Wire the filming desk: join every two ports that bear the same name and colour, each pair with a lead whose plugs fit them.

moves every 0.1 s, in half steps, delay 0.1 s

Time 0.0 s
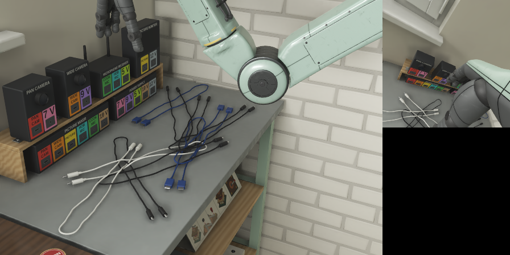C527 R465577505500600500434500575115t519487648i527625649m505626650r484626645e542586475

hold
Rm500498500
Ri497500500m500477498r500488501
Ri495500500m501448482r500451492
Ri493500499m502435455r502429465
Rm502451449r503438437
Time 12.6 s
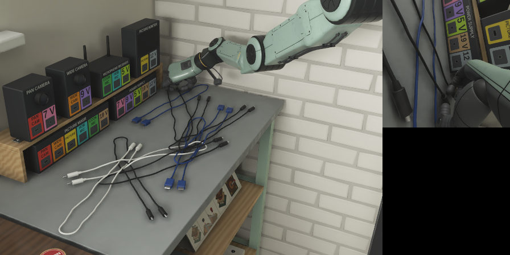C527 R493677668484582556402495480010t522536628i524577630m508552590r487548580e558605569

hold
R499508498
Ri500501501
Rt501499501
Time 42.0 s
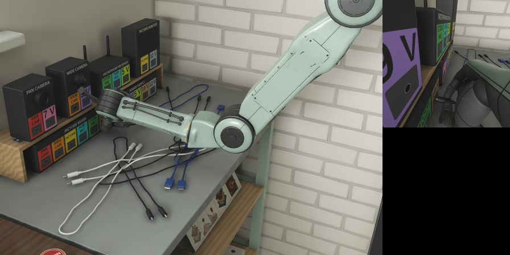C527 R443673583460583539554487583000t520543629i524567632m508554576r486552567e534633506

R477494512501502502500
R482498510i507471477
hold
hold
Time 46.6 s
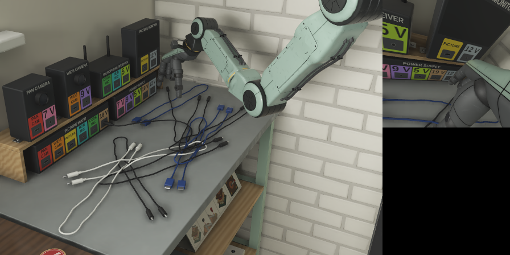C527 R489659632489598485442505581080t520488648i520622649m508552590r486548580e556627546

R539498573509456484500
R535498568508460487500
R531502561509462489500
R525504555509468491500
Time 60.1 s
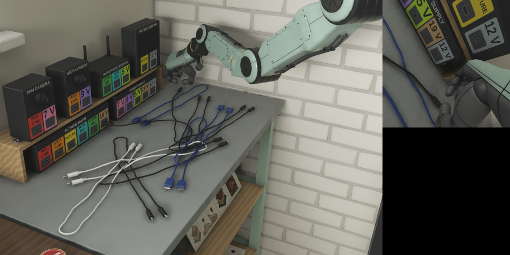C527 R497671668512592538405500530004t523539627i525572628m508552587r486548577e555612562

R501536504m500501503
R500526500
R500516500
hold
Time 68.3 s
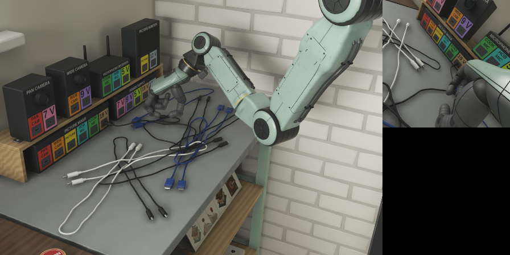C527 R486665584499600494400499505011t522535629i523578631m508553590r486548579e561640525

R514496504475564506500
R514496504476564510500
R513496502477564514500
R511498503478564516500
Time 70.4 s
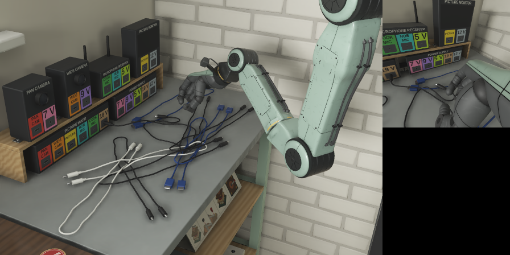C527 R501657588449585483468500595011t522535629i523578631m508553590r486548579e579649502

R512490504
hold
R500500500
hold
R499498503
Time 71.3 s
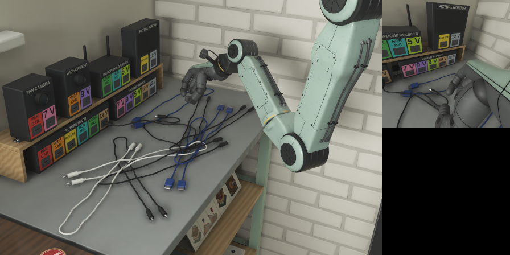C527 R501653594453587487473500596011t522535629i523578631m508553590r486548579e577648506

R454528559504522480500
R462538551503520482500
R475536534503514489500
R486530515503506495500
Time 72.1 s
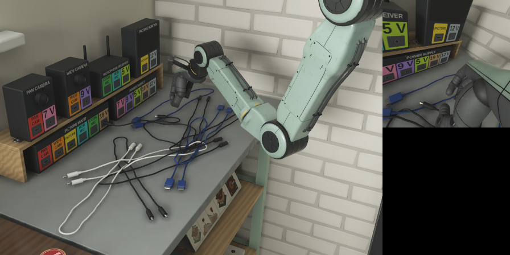C527 R491663607466594496490500600011t522535629i523578631m508553590r486548579e566644516

hold
R497504499500500506500
R493510498499500515500
R487522498498500520500
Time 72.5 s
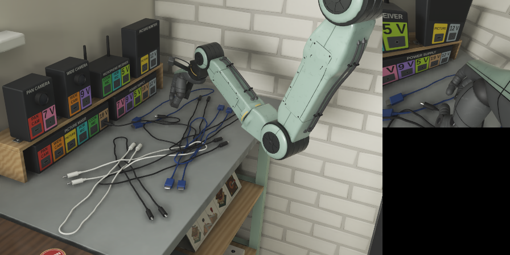C527 R490664607463593496490500600011t522535629i523578631m508553590r486548579e566644516

R482530497499498522500
R479538494498498520500
R479540494499500515500
R484538497499500509500
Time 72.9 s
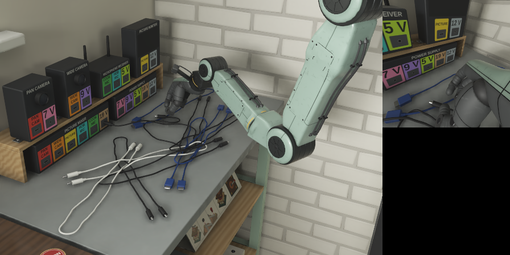C527 R486671607450586494489500599011t522535629i523578631m508553590r486548579e570645512

R491532499
R496522499
R500516500
hold
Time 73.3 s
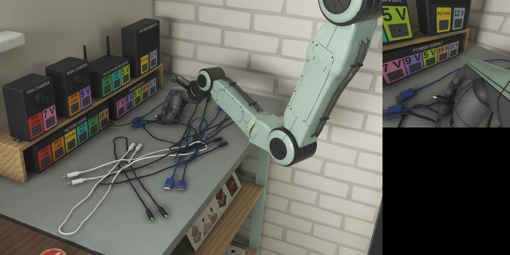C527 R484677606447585494489500599011t522535629i523578631m508553590r486548579e570646511

R500502500
hold
hold
R500498500t500501500i500498500
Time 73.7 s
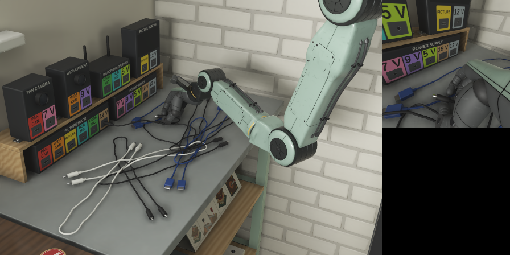C527 R484678606447585494489500599011t522535629i523578631m508553590r486548579e570646511

R500496500t500504500i501495500
R500496500i501495500
Ri501494500
Rt500502500i501495500
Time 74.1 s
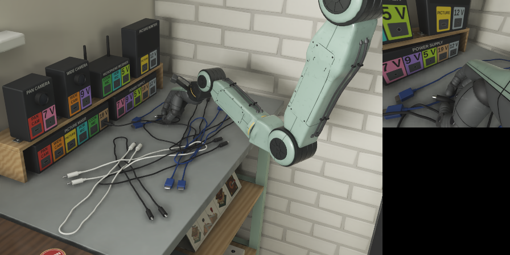C527 R484677606447585494489500599005t522538629i524573631m508553590r486548579e570646511

Ri501495500
Rt500502500i501495500
Rt500504500i500495500
Rt500501499i500499499
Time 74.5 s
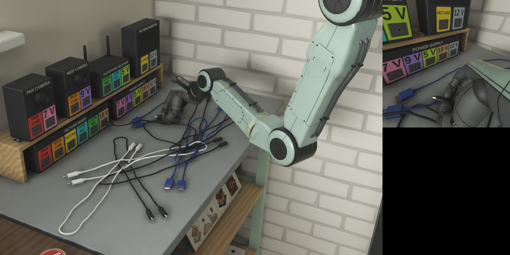C527 R484677606447585494489500599001t522540629i525567631m508553590r486548579e570646511

Rt500502498i500498498m500500499
Rt500503497i500496497m500499496r500500497
R500498500r500500496
R500492500t501504498i501495498m500500496
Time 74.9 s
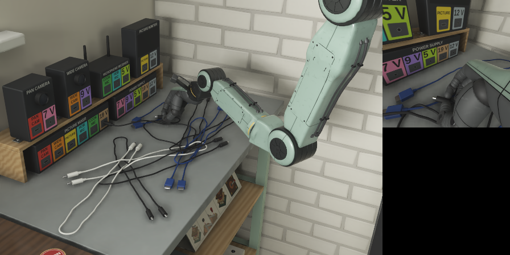C527 R484677606447585494489500599000t522541628i525566630m508552587r486548578e570646511

R500486500m500500496r500500497
R500480500t501505499m500500496r500500497
R500478500m500500496r500500497
R500486500m500500496r500501497
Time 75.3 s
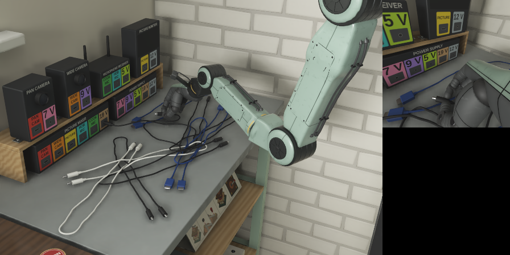C527 R484674606447585494489500599000t523541628i525566630m508552582r486549574e570646511

Rm500500496r500501497
hold
Rm500501497r500501497
R500496500i501495497
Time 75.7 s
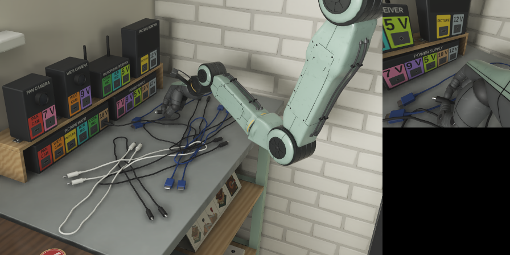C527 R484673606447585494489500599000t522541629i525566631m508552578r486550570e570646512

R502482506500506500500t501509496i502492496m500501499r500502498
R503468516500512500500t501511495i502490495
R504468530500522500500t501512495i502489494r500501499
R504480545499534498500m500501499
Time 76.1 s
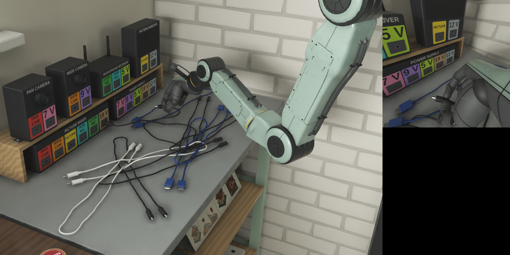C527 R484668609447585498496500600000t523542629i526566631m508553577r486551568e569645513

R503492554501540497500t501510495
R501504559501542497500t501511494i500488493
R496512563500542500500
R487520563500542500500
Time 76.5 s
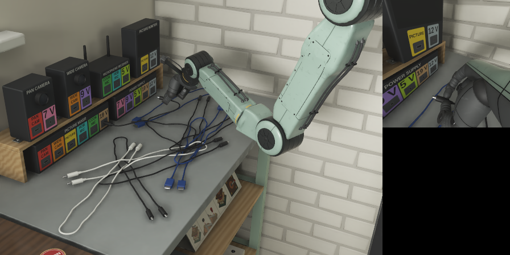C527 R485667622449585513526500597000t522542629i525566631m508554576r486552568e563643518

R480524559501536497500
R473526551501528497500
R474522536
R477516520500504500500
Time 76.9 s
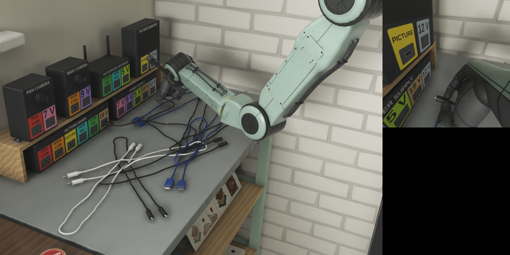C527 R480672634454586525548500588000t522542629i525566631m508554576r486552568e553636527

R486508509
Rt501510496i502490495
Rt501506497i502493496
Rt500505498i501494497
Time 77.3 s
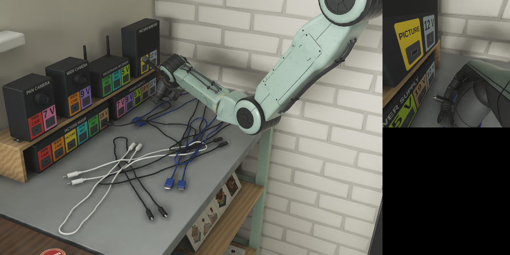C527 R478674636455586525548500588000t522542629i525566631m508554576r486552568e550634530

Rt501505498
hold
hold
R489500504500502500500
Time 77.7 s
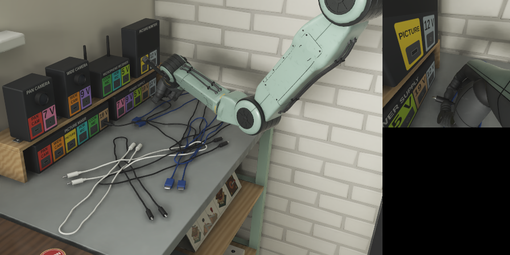C527 R478674636455586525548500588000t522542629i525566631m508554576r486552568e550634530

R480500509500504500500
R478500509500504500500i501493496
R482500510t501506497
R487500506
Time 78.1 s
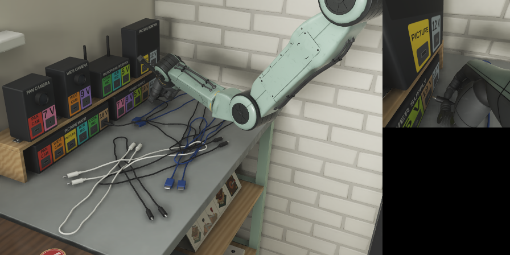C527 R474674638455586526550500586000t522542629i525566631m508554576r486552568e547632532

R491498505t501507497
R492498503
R494500502i502492496
Rt501509496i502491495
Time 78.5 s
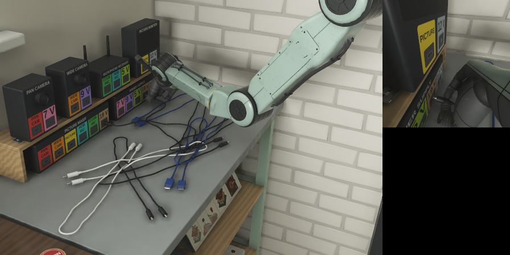C527 R472674639455586526550500586000t522542629i525566631m508554576r486552568e545630533

Rt501510496i502490494
Rt502511495i502489493
Ri502488493
Rt503514493i503486491
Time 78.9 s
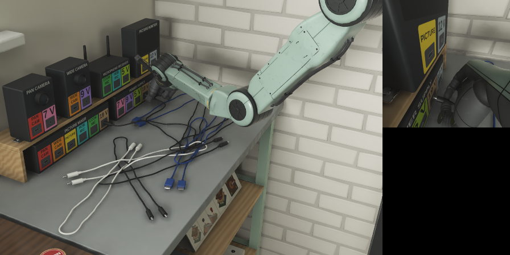C527 R472674639455585526550500586000t522542629i525566631m508554576r486552568e545630533

Rt504523487i505478484m500499501r500500501
R498498501t505528482i507474479
R499496503500502500500t505529482
R497496503i507473479m500501500r500500499
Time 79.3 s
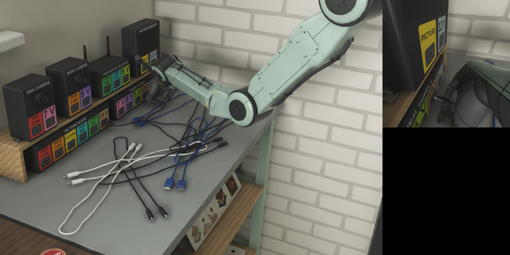C527 R472674639455585526550500586000t522542629i525566631m508553577r486552568e545630533

R493494504500504500500m500501499
R490492508501506502500i507473478
R486492509501506502500
R480492511500506500500
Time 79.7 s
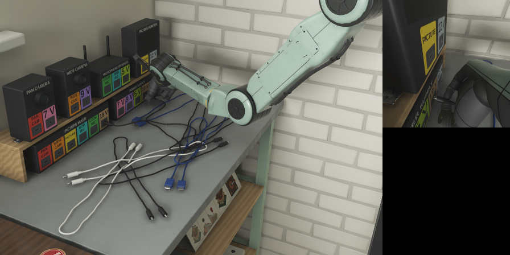C527 R472673639456585527553501585000t521542629i525566632m508554576r486552567e544629534

R479494513
R477496514
hold
hold
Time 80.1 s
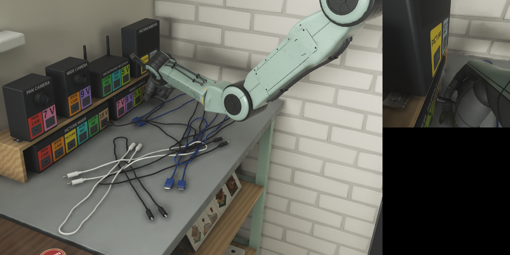C527 R470673640457586528555501584000t519543629i525566632m508554576r486552567e541627535

R487498511
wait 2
R494500506
R499500503
R503502501
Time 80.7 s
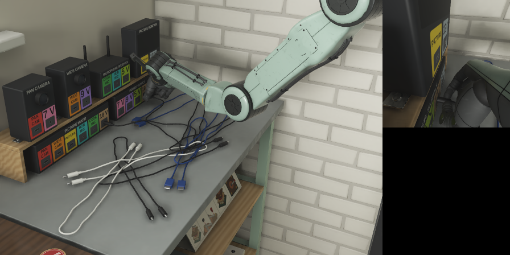C527 R470673640456585528555500584000t519543629i525566632m508554576r486552567e541627535

R504502501
R504502501500502500500
hold
hold
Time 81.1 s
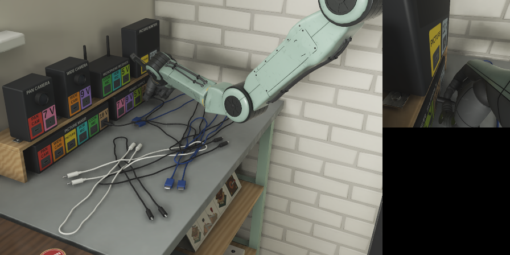C527 R470673640456585528555500584000t520543629i525566632m508554576r486552567e542627534

R501502502t503516492i503485491
Rt499500500i500499500
R499502503t500499500i500501500
Rt500499500
R502502499t501499500i500502500
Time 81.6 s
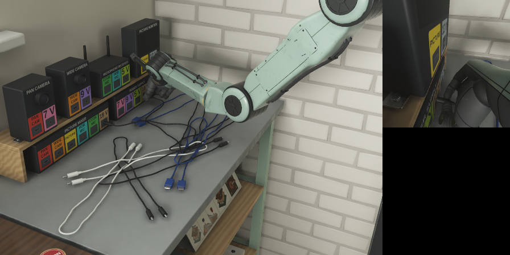C527 R470673640456585529555500583000t520541629i525566632m508554576r486552567e541627535

R508502497t500499500
R522500491t500495500i499506500m500500501r500500501
R535494484t501492501i499509499m500499506r500498505
R544478479t502494500i499507499m500499507r500497508
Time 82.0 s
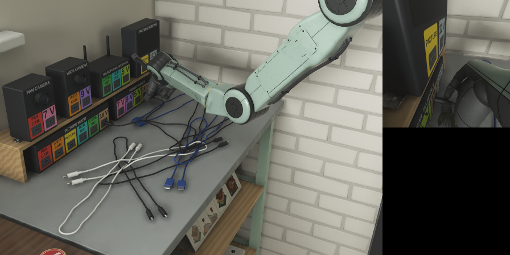C527 R472673639456585528555500583003t520539629i525569632m508554576r486552567e543629533

R543462477t502499500m500500507r500497508
R535458480t501503499i500500499m499500507r500499507
R525462487t500504499m499499506
R513478494t500503500m500499505r500500503
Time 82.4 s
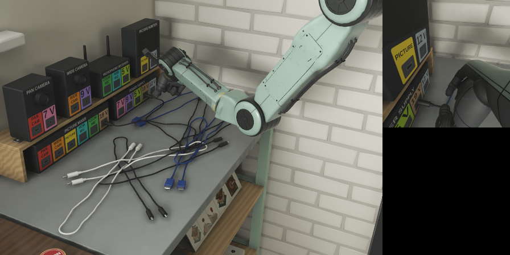C527 R481666634456585529555500583010t522535629i524576631m508553584r486548577e550635528

Rm500500502
R500500500m500500502
Rm500500501
R501496497t500498500i499502500
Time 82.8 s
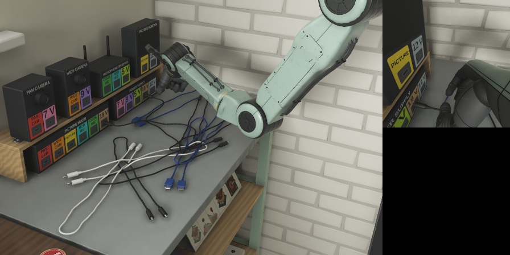C527 R483663634456585528555500583007t522538629i524575630m508552589r486548579e551635528

R506484487499496498500
R510470473499490496500i500502500
R506466456495476491500
R499468441493460485500
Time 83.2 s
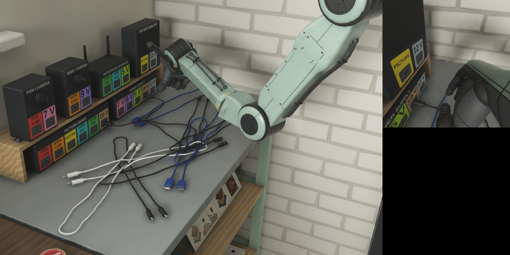C527 R484659629457587525550500586010t522536629i523577630m508552590r486548579e552636526

R494474432492450482500
R490480425493444479500
R485486423494442477500
R482488422496442476500
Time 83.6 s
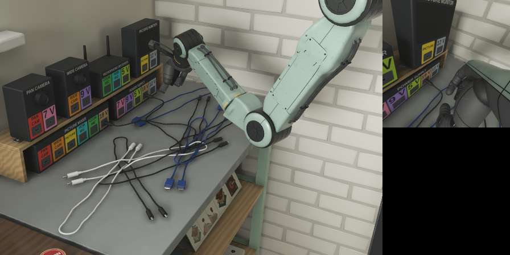C527 R483654613464593506515499599010t522536629i524577630m508552590r486548579e556639522

R480492420499442477500
R477496419503442478500
R477498419505442477500
R475500420506442479500
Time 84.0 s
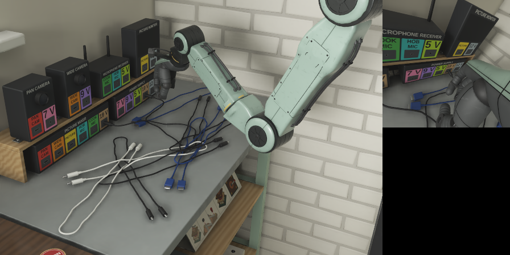C527 R480653595482598496472499596010t522536629i524577630m508552590r486548579e556641519

R475504420508442480500
R475506420512442479500
R475510420513442481500
R474512422514442485500
